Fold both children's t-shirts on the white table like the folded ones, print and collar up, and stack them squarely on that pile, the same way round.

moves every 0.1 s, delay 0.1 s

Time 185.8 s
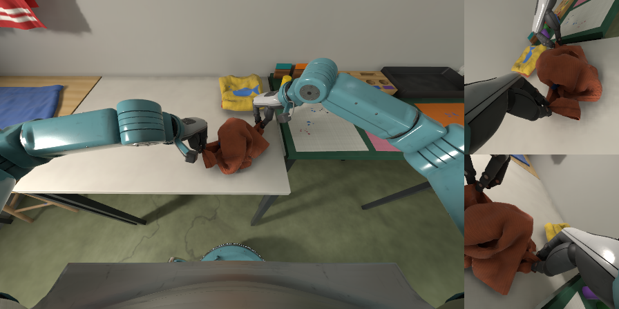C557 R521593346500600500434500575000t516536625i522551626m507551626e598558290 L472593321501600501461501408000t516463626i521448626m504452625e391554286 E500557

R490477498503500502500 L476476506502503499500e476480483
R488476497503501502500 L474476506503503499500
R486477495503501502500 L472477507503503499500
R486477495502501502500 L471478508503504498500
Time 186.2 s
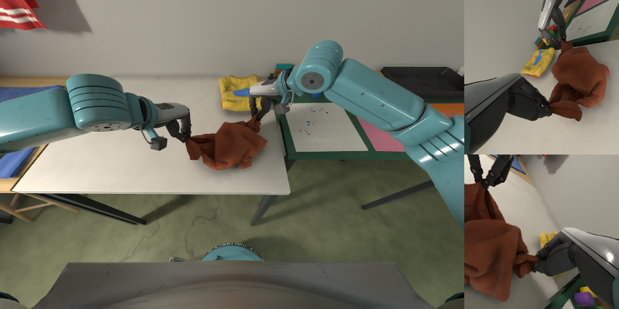C557 R516584345496600504434494575000t516536625i522551626m507551626e597555292 L462583324502600505457506410000t516463626i521448626m504452625e381547279 E500557

R485476496502501503500 L471477509503504498500
R485476496503501503500 L471476509503504498500
R485476496503501502500 L472475510503503498500
R486476496503501502500e492488508 L473475510503503498500
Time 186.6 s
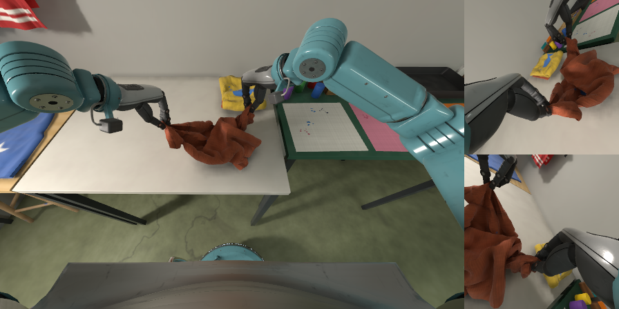C557 R509573343493599509436489576000t516536625i522551626m507551626e593552295 L449573327506599509452511413000t516463626i521448626m504452625e372541268 E500557

R486475497503501503500 L475475509504503499500
R487475498503501503500 L476475509504503499500
R488475498503500502500 L478475509503503498500
R488475498502500502500 L479476510503502498500
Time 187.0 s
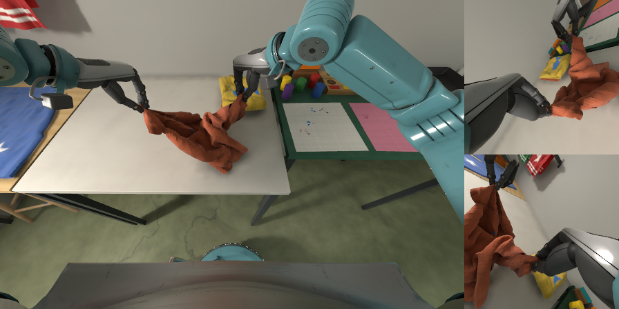C557 R503562342489599513438483576000t516536625i522551626m507551626e590547298 L439562332509599514448517416000t516463625i521448626m504452625e368536260 E500557

R488477498502501502500 L480477510503502498500
R489478499503501502500 L482478509502502498500
R490479499503501502500 L484479508502502498500
R491480499502501502500 L485481508502502499500
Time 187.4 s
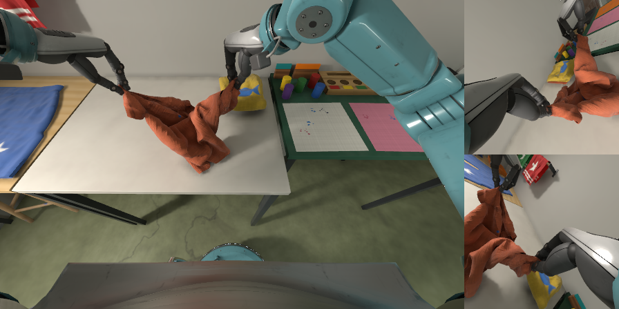C557 R499552342487598517439479576000t516536625i522551626m507551626e585542301 L431552336512598518446522418000t516463625i521448626m504452625e367534257 E500557

R491481499502501502500 L486482508502502499500
R492484499 L488483507502502499500
R493486499501500501500 L490485506502501499500
R495491500501500501500 L494491504
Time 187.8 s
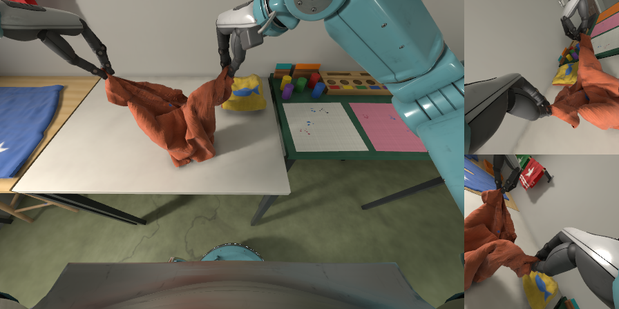C557 R495545341485597519440476576000t516536625i522551626m507551626e581538303 L425544339515597520444525421000t516463625i521448626m504452625e366533257 E500557

hold
hold
hold
hold
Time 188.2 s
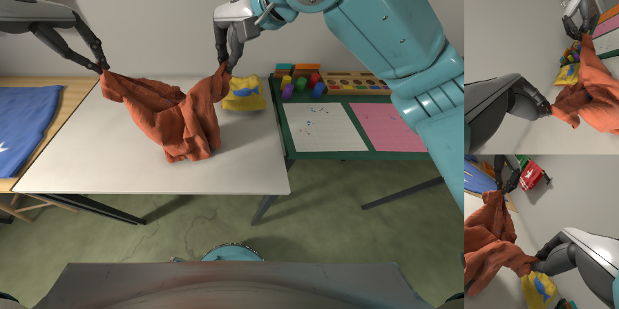C557 R494543341484597520440475576000t516536625i522551626m507551626e580537303 L424542340515597521444526421000t516463625i521448626m504452625e367533257 E500557

hold
hold
hold
hold
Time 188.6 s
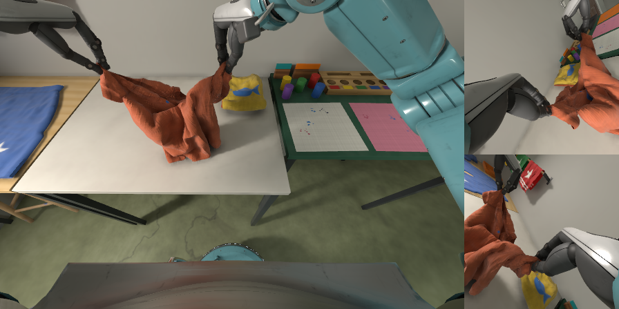C557 R494543341484597520440475576000t516536625i522551626m507551626e580537303 L424543340515597521444526421000t516463625i521448626m504452625e367533257 E500557

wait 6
L500500500500501500500
hold
hold
R500499499 L500499500
R500495499e500496499 L500495499e500495498
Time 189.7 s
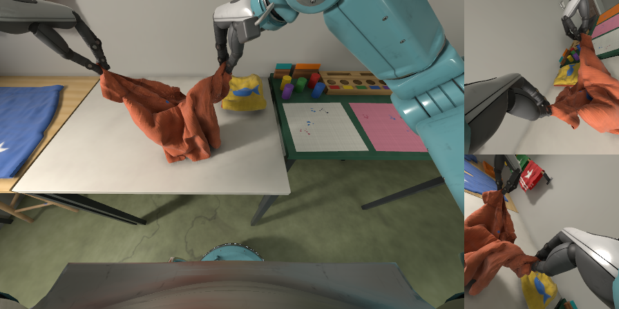C557 R494543341484597520440475576000t516536625i522551626m507551626e580537303 L424543340515597521444525421000t516463625i521448626m504452625e367533257 E500557

R500490499e498493497 L500490499e501492498
R500485499501500500500e497490495 L500485499501500500500e502490499
R500482499e496487494 L500482499e503488500
R500478500e496483494 L499478499e503485501
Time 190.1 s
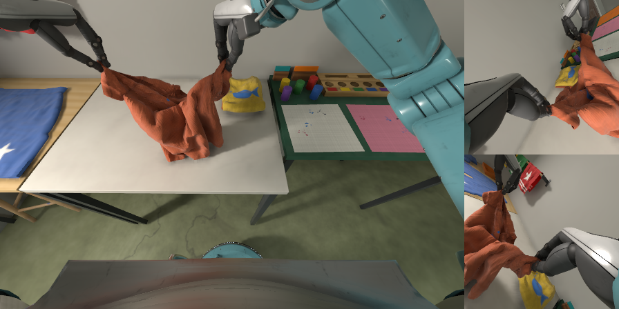C557 R494543343484597521440474576000t516536625i522551626m507551626e579539304 L424542341515597521444526422000t516463625i521448626m504452625e367534259 E500557

R500474500e495480494 L500474500e504484503
R501475499e496480494 L500475500e504483502
R501478499e497481494 L500478500e504482500
R500480500e497482494 L500480500e503483499
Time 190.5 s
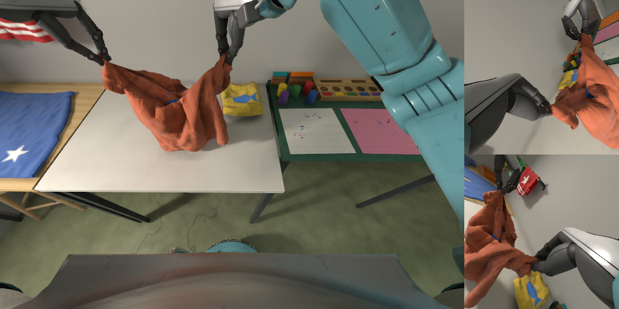C557 R494541347484597521440474576000t516536625i522551626m507551626e577540306 L424540345515597521444526422000t516463625i521448626m504452625e369536264 E500557

R499480500e497482494 L500480500e503483500
R500481500e498482494 L500480500e503483499
R500480500e498481494 L500480500e503482499
R500478500e497480494 L500478500e503482500
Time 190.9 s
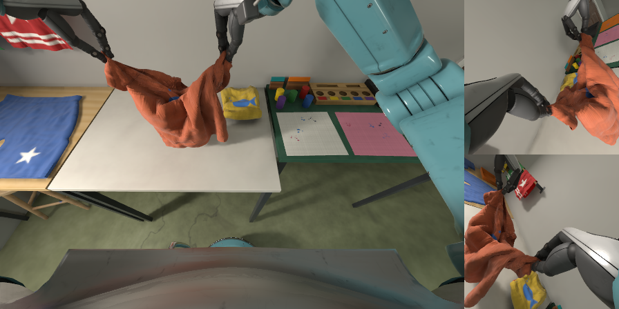C557 R494541350484597521440474576000t516536625i522551626m507551626e576541307 L424541349515597521444526422000t516463625i521448626m504452625e370538267 E500557

R500479500e498480494 L500480500e503482499
R500479500e498480494 L500479500e503481499
R500479501e497480495 L500478500e503480500
R500479501e497481495 L500479500e503482500
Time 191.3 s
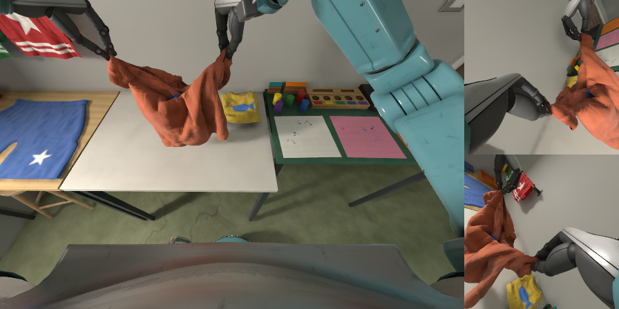C557 R494541354484597521440474576000t516536625i522551626m507551626e575541308 L424541352515597521444526421000t516463625i521448626m504452625e372539271 E500557

R500480500e498481495 L500480501e503482500
R500479500e498480495 L500479501e504481500
R500479500e498480495 L500479500e503481500
R500479500e498480496 L500479500e503481500
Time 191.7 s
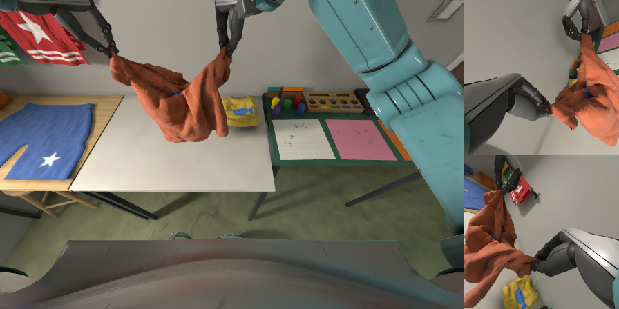C557 R494542357484597521440474576000t516536625i522551626m507551626e574542309 L424541355515597521444526421000t516463625i521448626m504452625e373540274 E500557

R500480500e497482496 L500481500e503483500
R500480501e497481496 L500480501e503482500
R500479501e497480496 L500479500e504481501
R500478500e497480496 L500478500e504481501
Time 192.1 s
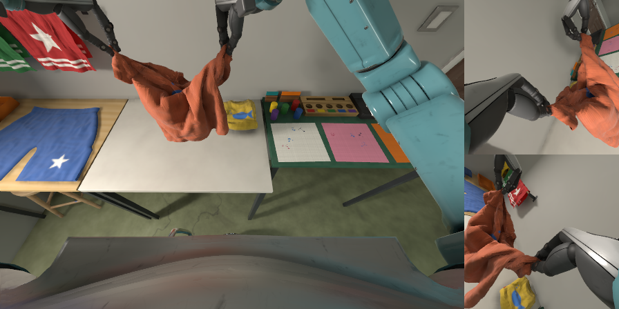C557 R494542360485597521440474576000t516536625i522551626m507551626e573543309 L424541358515597521444526422000t516463625i521448626m504452625e375542276 E500557

R500478500e497480496 L500479500e504481501
R500481501e497482496 L500480501e503481500
R500485501e498485496 L500485501e503483499
R500490500e499490497 L500490500
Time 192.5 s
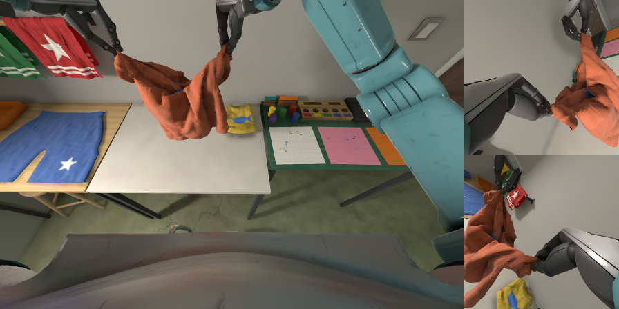C557 R494543362484597521440474576000t516536625i522551626m507551626e571544310 L424543360515597521444526421000t516463625i521448626m504452625e376543279 E500557

R500494500e497496499 L500494500
R500498500499500500500e497501500 Le503502503
L500499501
hold
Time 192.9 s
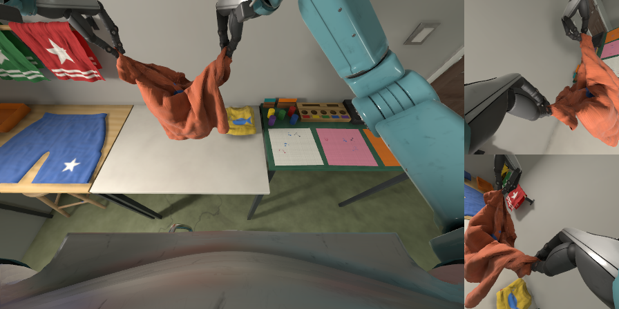C557 R494545363484597520440475576000t516536625i522551626m507551626e570545310 L424544361515597521444526422000t516463625i521448626m504452625e377544279 E500557

hold
hold
hold
hold
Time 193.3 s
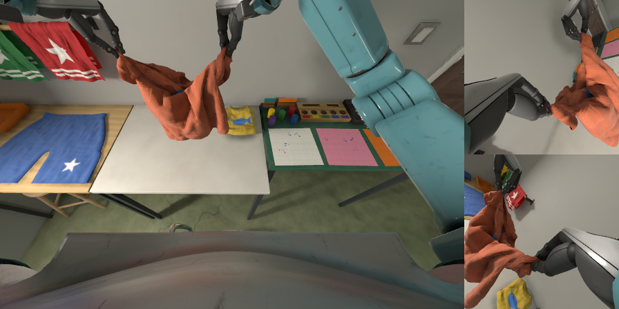C557 R494544363484597520440475576000t516536625i522551626m507551626e570545310 L424544361515597521444526421000t516463625i521448626m504452625e377544280 E500557

hold
hold
hold
hold
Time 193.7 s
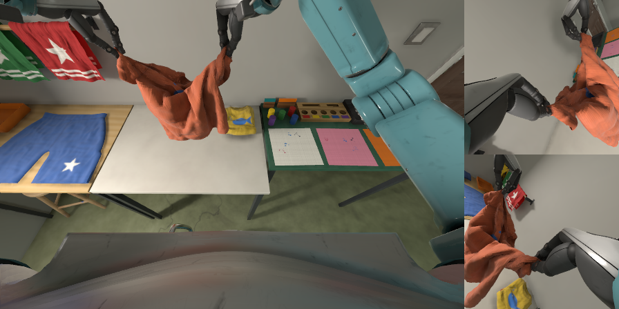C557 R494544363484597520440475576000t516536625i522551626m507551626e570545310 L424544361515597521444526421000t516463625i521448626m504452625e377544280 E500557

hold
R506500501 L501499500
R513500501 L501499501499500500500
R518500501500501500500 L502500502
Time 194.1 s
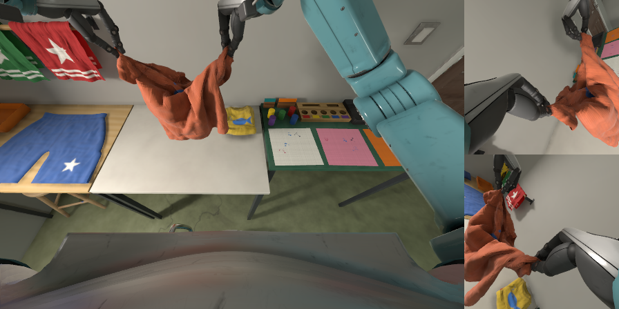C557 R496544363485597520440475576000t516536625i522551626m507551626e571545309 L424544361515597521444526421000t516463625i521448626m504452625e377544280 E500557

R520499501 L503500503
R522499501500501500500 L502500503
R524500501 L502499503
R526500501500501500500 L503499503
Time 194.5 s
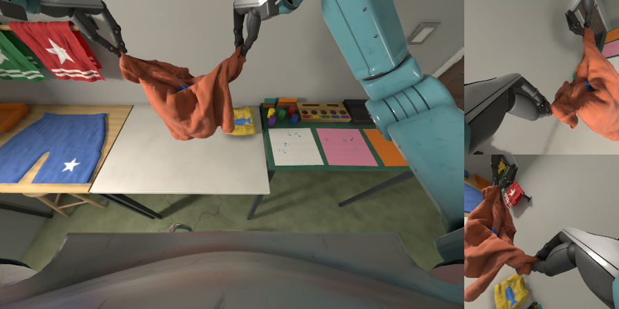C557 R505544363485597520442474577000t516536625i522551626m507551626e577546308 L425544362515597520444525421000t516463625i521448626m504452625e378544281 E500557

R527500501500501500500 L503500503500499500500
R527499501500501500500 L503500503
R526499501500501500500 L502500503
R526500502500501500500 L502500503
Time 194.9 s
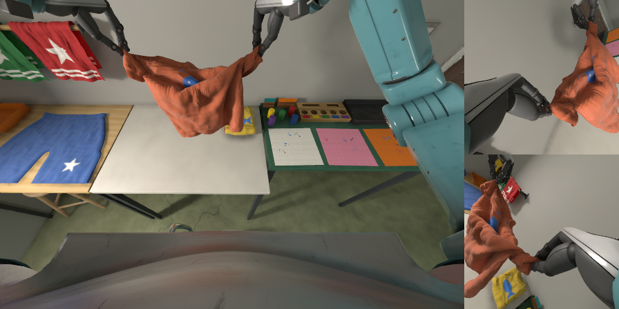C557 R516544364485597521443474578000t516536625i522551626m507551626e585548305 L426544364515597521444525421000t516463625i521448626m504452625e379544282 E500557

R525500502500501500500 L502500503
R523499501500501500500 L502500503
R521499501500501500500 L502500502
R518500501500501500500 L502499502
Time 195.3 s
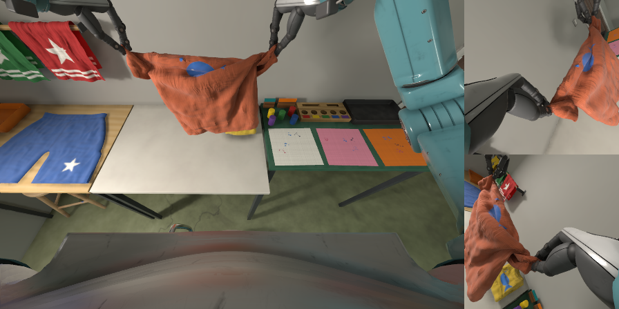C557 R526544365485597521444474579000t516536625i522551626m507551626e591549302 L427544365515597521445525421000t516463625i521448626m504452625e380544284 E500557

R515500501500501500500 L502499501
R509500501 L501500501
hold
hold
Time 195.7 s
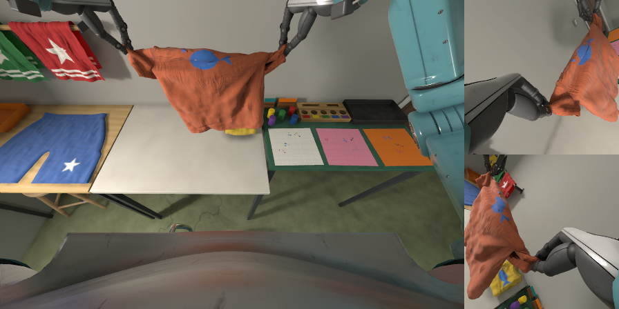C557 R532544365485597521445474579000t516536625i522551626m507551626e595549300 L428544365515597521445525421000t516463625i521448626m504452625e381544284 E500557

hold
hold
hold
hold
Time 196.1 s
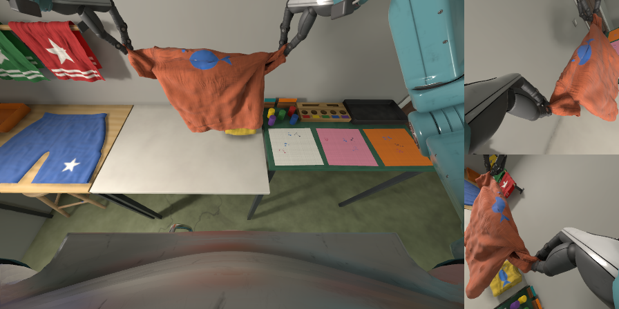C557 R532544365485597521445474579000t516536625i522551626m507551626e595549300 L428544365515597521445525421000t516463625i521448626m504452625e381544284 E500557

hold
hold
hold
hold
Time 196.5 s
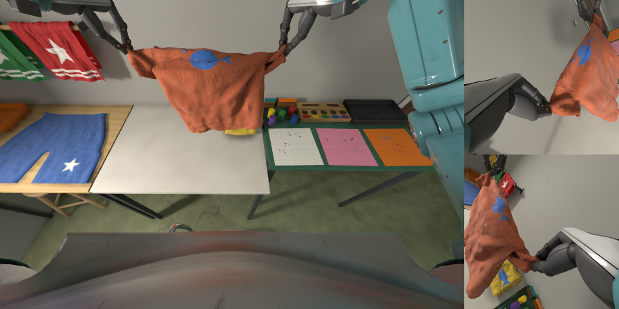C557 R532544365485597521445474579000t516536625i522551626m507551626e595549300 L428544365515597521445525421000t516463625i521448626m504452625e381544284 E500557

hold
hold
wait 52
B502504500
B504512500
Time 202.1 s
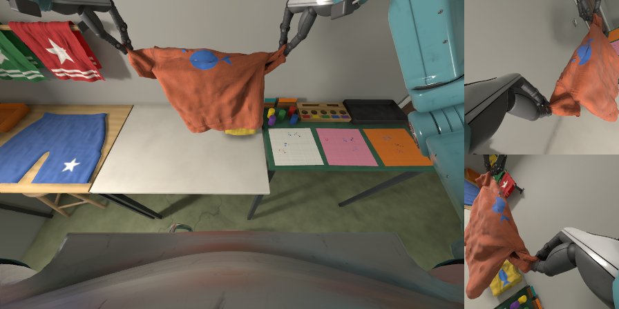C557 R532544365485597521445474579000t516537625i522551626m507551626e595549300 L428544365515597521445525421000t516463625i521448626m504452625e381544284 E500557

B507522500
B510531499
B513539499
B515547499
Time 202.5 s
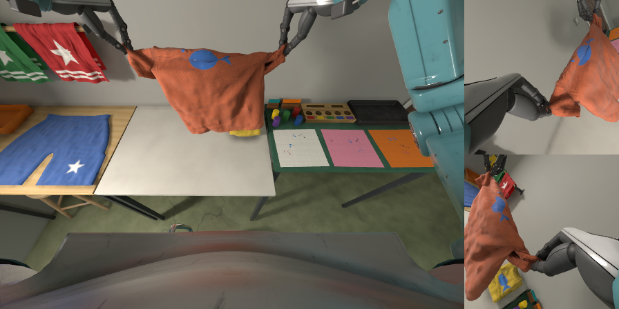C557 R531544365485597522445474579000t516537625i522551626m507551626e595549300 L428544365515597521445525421000t516463625i521448626m504452625e380544285 E500557

B517553499
B519558499
B520561500
B520563499
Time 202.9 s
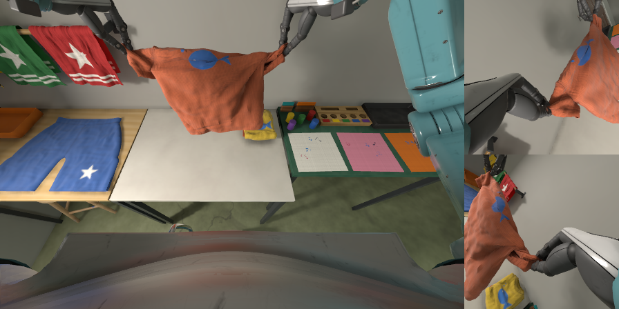C557 R531544365485597521445474579000t516537625i522551626m507551626e595549300 L428544365515597521445525421000t516463625i521448626m504452625e381544284 E500557

B520563499
B520561499
B519559499
B518555499
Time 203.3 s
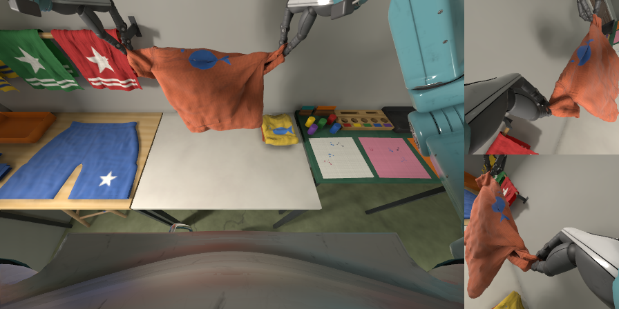C557 R532544365485597521445474579000t516537625i522551626m507551626e595549300 L428544365515597521445525421000t516463625i521448626m504452625e381544284 E500557

B516549499
B514542499
B511534500
B508525500
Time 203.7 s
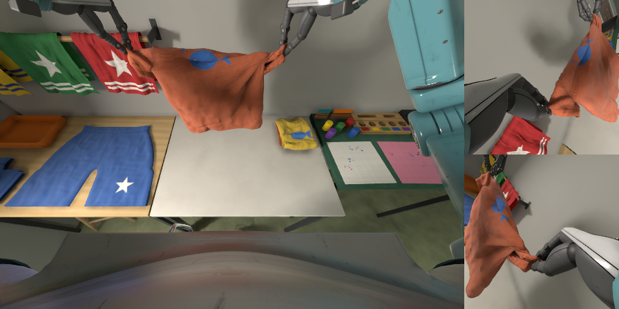C557 R532544365485597521445474579000t516537625i522551626m507551626e596549300 L428544365515597521445525421000t516463625i521448626m504452625e381544284 E500557

B505516500
B502507500
hold
hold
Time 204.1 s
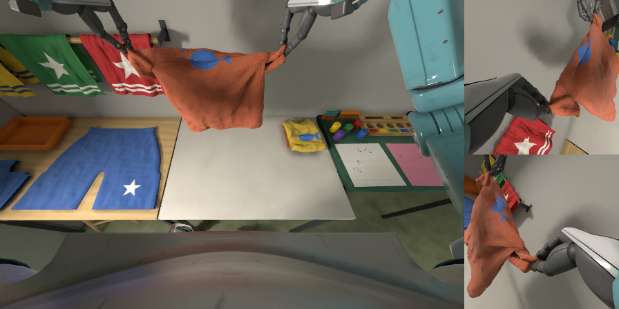C557 R532544365485597521445474579000t516537625i522551626m507551626e596549300 L428544365515597521445525421000t516463625i521448626m504452625e381544284 E500557

B500500500
hold
hold
hold
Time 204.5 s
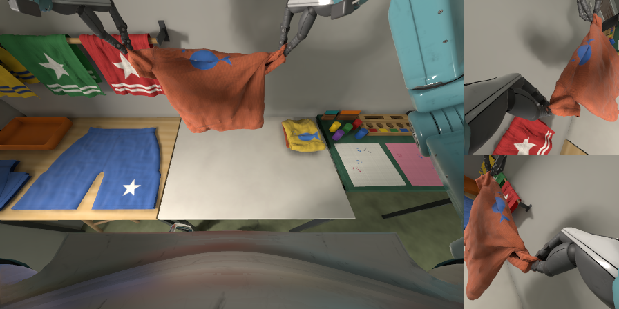C557 R532544365485597521445474579000t516537625i522551626m507551626e595549300 L428544365515597521445525421000t516463625i521448626m504452625e381544284 E500557

R501501500 L501501500
R500505500e499506501 L500505500e502508502
R499512501e498514502 L499512500e503517503
R500519501e498521503 L500519501e502523504
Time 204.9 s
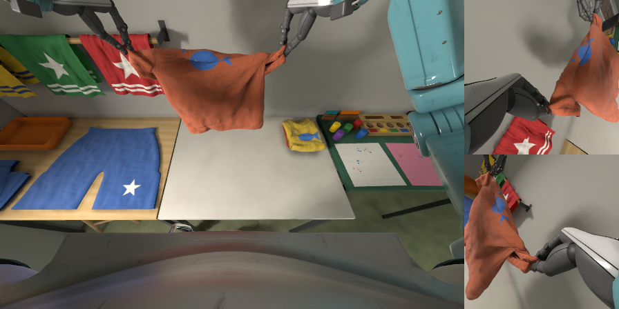C557 R532544365485597522445474579000t516537625i522551626m507551626e595550300 L428544365515597521445526421000t516463625i521448626m504452625e381545285 E500557

R500524501e499526503 L501524501e501526503
R500527500e500528502 L501527501e501529503
R500525500e500526502 L500525500e501527503
R500520500e500522503 L499520500e500523503
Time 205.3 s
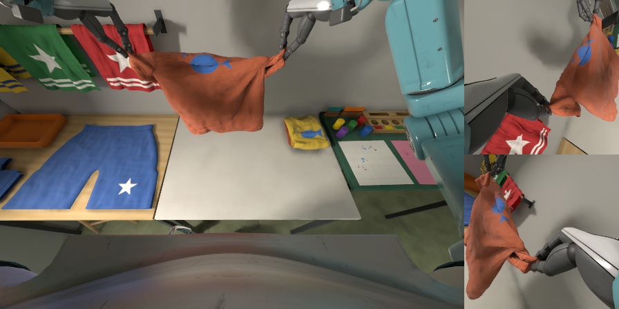C557 R531546364485597521445474579000t516537625i522551626m507551626e595552299 L428546364515597521445525421000t516463625i521448626m504452625e382548284 E500557

R500519500e500521504 L500519500e500522503
R500520500e500522504 L500520500499500500500e500523503
R501520500499500500500e500522504 L500521500e500523503
R500520500e500522504 L500520500e499523503
